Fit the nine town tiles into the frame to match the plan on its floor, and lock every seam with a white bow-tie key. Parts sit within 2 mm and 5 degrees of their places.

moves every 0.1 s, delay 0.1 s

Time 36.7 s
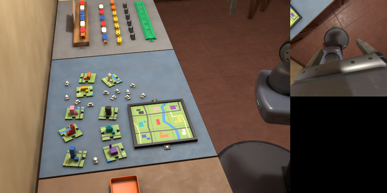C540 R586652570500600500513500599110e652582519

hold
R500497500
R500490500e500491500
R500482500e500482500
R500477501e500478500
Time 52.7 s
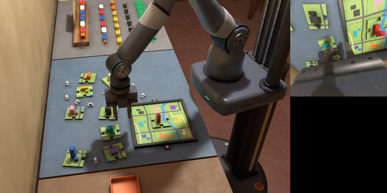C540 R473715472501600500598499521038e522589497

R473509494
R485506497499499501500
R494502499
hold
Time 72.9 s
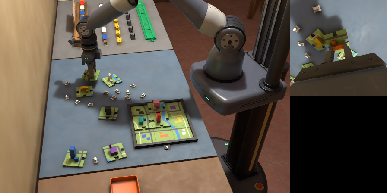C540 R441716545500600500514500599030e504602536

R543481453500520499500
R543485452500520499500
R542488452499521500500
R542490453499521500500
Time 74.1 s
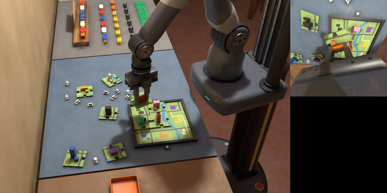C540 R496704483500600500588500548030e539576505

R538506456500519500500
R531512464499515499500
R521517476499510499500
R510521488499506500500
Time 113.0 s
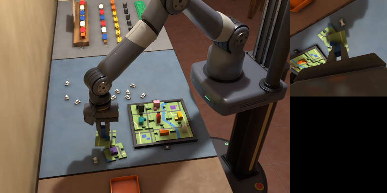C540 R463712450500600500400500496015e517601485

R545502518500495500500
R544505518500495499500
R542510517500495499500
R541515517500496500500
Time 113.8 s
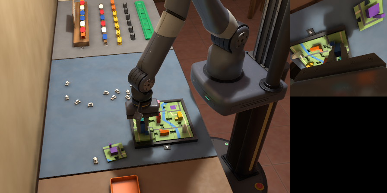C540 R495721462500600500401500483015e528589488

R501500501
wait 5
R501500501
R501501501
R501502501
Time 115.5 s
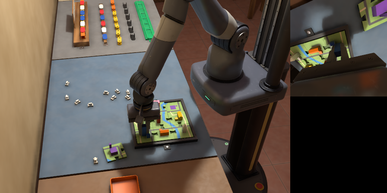C540 R495725463500600500401500483015e526591486

hold
hold
hold
R501497501
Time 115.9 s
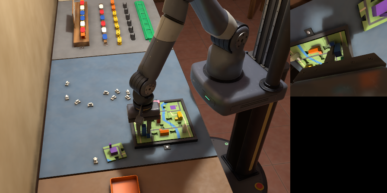C540 R495725463500600500401500483025e526591486

R501488501
R501478501
R500472501
R500472500
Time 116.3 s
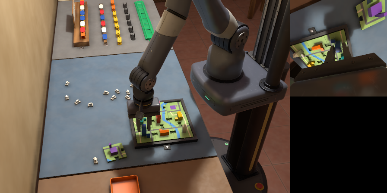C540 R495718463500600500401500483025e529588488

R496478497500499500500
R490486493500498500500
R480494486500496500500
R472501479500494500511
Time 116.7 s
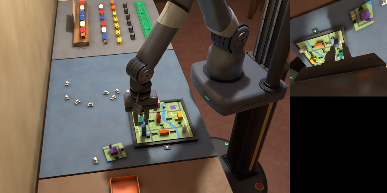C540 R492710460500600500402500481025e533584492

R467506475500493500500
R465509474500493500500
R467510475500493500500
R470511477499494501500
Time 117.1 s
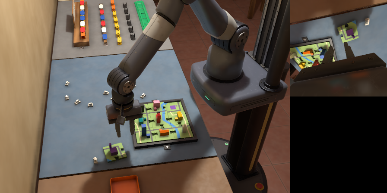C540 R478713449501600501404501471036e525593485

R478510484499495501500
R487508491
R494503496
R499500499
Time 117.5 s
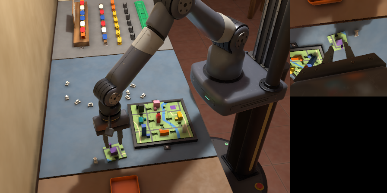C540 R469717442500600500406500466036e519602481

hold
hold
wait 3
R501505501
R501512501
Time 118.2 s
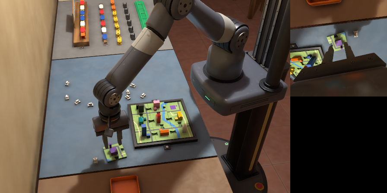C540 R469718442500600500406500466036e519602480

R501517501
R501517501
R501514501
R500508501
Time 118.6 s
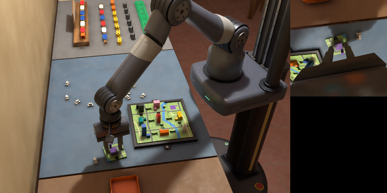C540 R469725442500600500406500466036e517606479

R500503501
hold
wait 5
R501500501500500500464
hold
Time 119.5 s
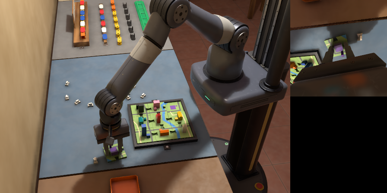C540 R469727442500600500406500466036e516608478

hold
hold
hold
hold
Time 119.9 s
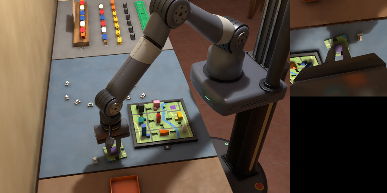C540 R469727442500600500406500466022e516608478

R501493502
R502482503500501500500
R508472509500506500500
R517467519500514500500
R526467528500523500500
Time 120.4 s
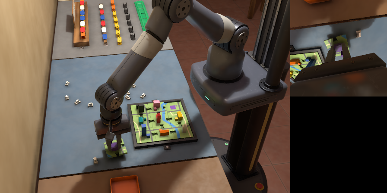C540 R470720443500600500405500469022e519602480

R533468535500529500500
R537473539500532499500
R538479541500533499500
R538486541500534499500
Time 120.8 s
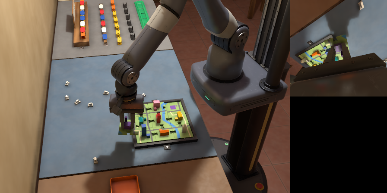C540 R484707457500600500400500510022e530586491

R538492541501534499500
R538497541501534499500
R537500540500533500500
R538504541500534500500
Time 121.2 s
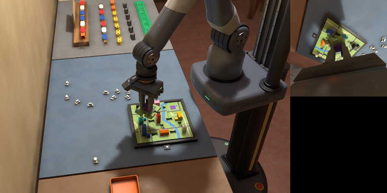C540 R500703475500600500418500558022e541576502

R537508540500533499500
R536513539501532499500
R535517537501531500500
R528521530500525500500
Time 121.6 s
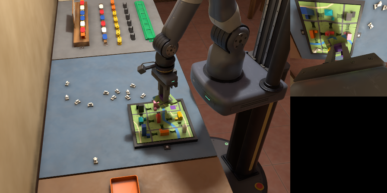C540 R516707493500600500457500590022e547572510

R518525521500517500500
R509525511501509500500
R504523504
R501517501
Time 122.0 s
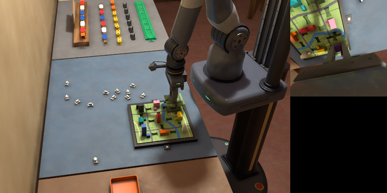C540 R525717502500600500483500599022e538576508

hold
hold
R500499500
hold
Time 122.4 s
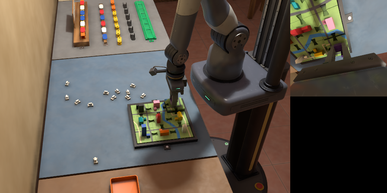C540 R525722502500600500484500599022e533579505

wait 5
R500500500
hold
hold
R500500501
hold
hold
R500501500
R500502500
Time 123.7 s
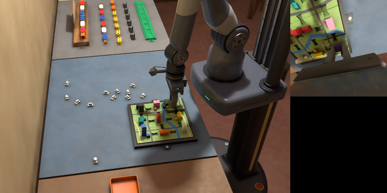C540 R525722502500600500483500599022e532579505

R500503501
R500504501
R500504500
R500504500
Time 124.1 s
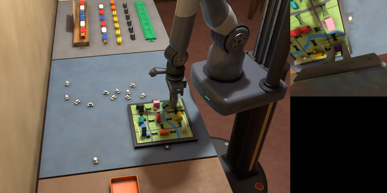C540 R525723502500600500483500599022e531581504

R500504500
R500504501
R500499501
hold
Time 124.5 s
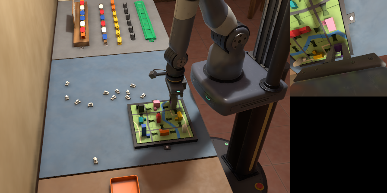C540 R525725502500600500484500599022e529582503

hold
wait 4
R501500501
R501501501
R501502501
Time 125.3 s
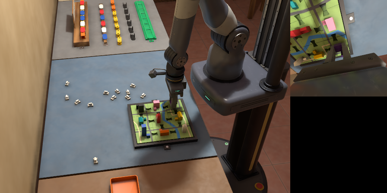C540 R525724502500600500484500599022e530581504

R500503501
hold
hold
hold
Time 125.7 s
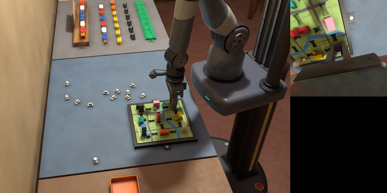C540 R525725502500600500484500599022e529582503

R500500501500500500510
hold
hold
hold
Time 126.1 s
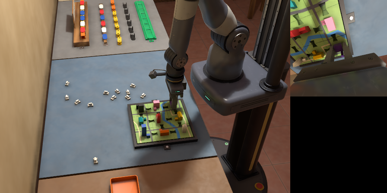C540 R525725502500600500484500599032e529582503

R501494500
R501485500
R500478501499499500500
R498475502
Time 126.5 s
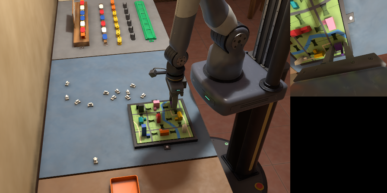C540 R525722502500600500484500599032e532579505

R491476507500494500500
R479479514500485500500
R468486521500477500485
R459492527500471500500
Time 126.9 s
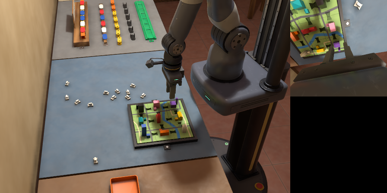C540 R520712505500600500472500596032e543572513

R454501529501467500500
R455511529501468500500
R464524524500474501500
R477538516500482501500
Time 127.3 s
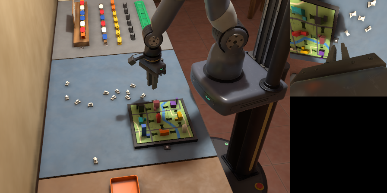C540 R502712517501600500433501574017e534576521

R487539509501490501500
R495526503501496500500
R500512500
R501504500
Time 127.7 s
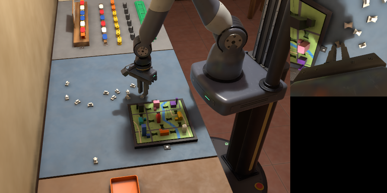C540 R495725521500600500421500561017e518586522

hold
R501500500
hold
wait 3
R501500500500500500482
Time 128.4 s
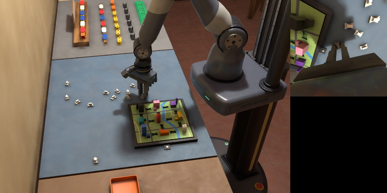C540 R495727521500600500420500561017e517587522

hold
hold
hold
hold
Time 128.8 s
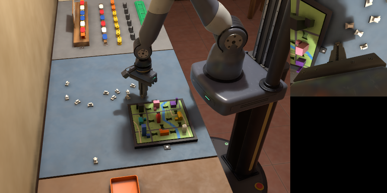C540 R495727521500600500420500561004e517587522

hold
R503494498500503500500
R507485494500507500500
R515477486500514501500
R525474477500523500500
R533475471499529500500
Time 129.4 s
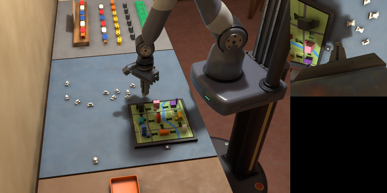C540 R498722518500600500428500569004e523583520

R536478468499533500500
R534485470499531499500
R529494474500526499500
R519505482500519499500
